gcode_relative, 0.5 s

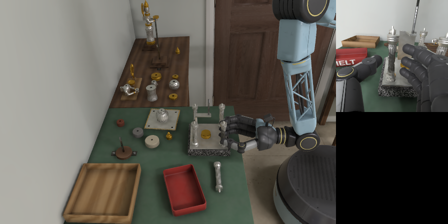R 587 414 85, 98 20 2, 20 -98 0, 41, tips 0 -34 175, 30 30 178, 0 31 178, -30 30 178. Camera 512 1175 808, 28 -73 -62, -95 -30 -8

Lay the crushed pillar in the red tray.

G91 G1 X0.8 Y0.1 Z-0.3 A-0.1 B0.2 C0.1 S23.9
M100 (thumb) 0.0 6.3 -1.5
M100 (index) 0.0 -5.0 -0.7
M100 (middle) 0.0 -6.3 -1.2
M100 (ring) 0.0 -5.9 -1.2
